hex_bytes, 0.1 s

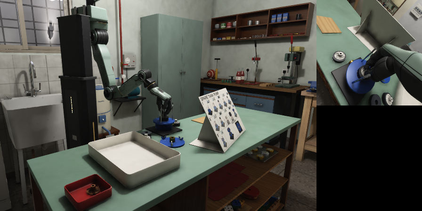R 36 336 1290, 0 100 0, 92 0 -40, 3, tips 19 45 148, 31 65 150, 7 69 149, -13 51 68. Base. Camera 457, 0 22 98, 100 0 0

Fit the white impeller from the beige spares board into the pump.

800800800800800800FFF7F378D81A80D81A80D80083381A800800800800800800
